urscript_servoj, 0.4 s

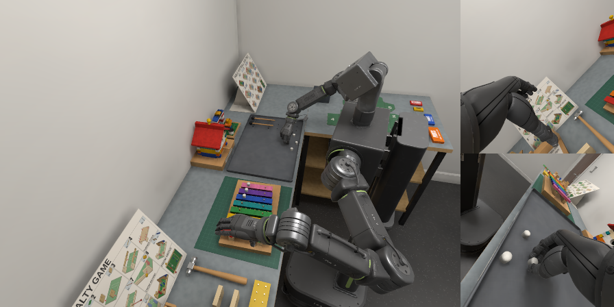R joints 83 74 -120 91 135 -48 -98, 403 -351 799, 0 0 -100, 8 100 0, 9, tips 12 28 105, 20 49 106, 5 51 105, -9 34 52, -18 33 47. L joints 105 128 -68 112 109 -69 -15, 280 551 1180, 35 0 -94, -94 0 -35, 81, tips 13 10 103, 18 -89 104, 3 -90 105, -11 -90 102, -24 -88 86. Torso joints 719. Base. Camera 65 919 1845, 38 -65 -66, -89 -45 -7
servoj([1.4531, 1.2851, -2.1020, 1.5910, 2.3567, -0.8330, -1.7152]) # right
rq_move(226) # right
set_thumb([0.012, 0.028, 0.105]) # right
set_index([0.020, 0.049, 0.106]) # right
set_middle([0.005, 0.051, 0.105]) # right
set_ring([-0.009, 0.034, 0.052]) # right
set_little([-0.018, 0.033, 0.047]) # right
servoj([1.8327, 2.2329, -1.1953, 1.9569, 1.9011, -1.2005, -0.2558]) # left
rq_move(0) # left
set_thumb([0.013, 0.010, 0.103]) # left
set_index([0.018, -0.089, 0.104]) # left
set_middle([0.003, -0.090, 0.105]) # left
set_ring([-0.011, -0.090, 0.102]) # left
set_little([-0.024, -0.088, 0.086]) # left
set_torso([0.719])
set_base([0.000, 0.000, 0.0000])

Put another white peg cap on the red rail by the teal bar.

servoj([1.4860, 1.3063, -2.0977, 1.6175, 2.3305, -0.8559, -1.6785]) # right
rq_move(255) # right
set_thumb([0.014, 0.037, 0.102]) # right
set_index([0.019, 0.043, 0.104]) # right
set_middle([0.005, 0.049, 0.104]) # right
set_ring([-0.009, 0.035, 0.049]) # right
set_little([-0.018, 0.034, 0.045]) # right
set_base([0.000, 0.000, 0.0002])
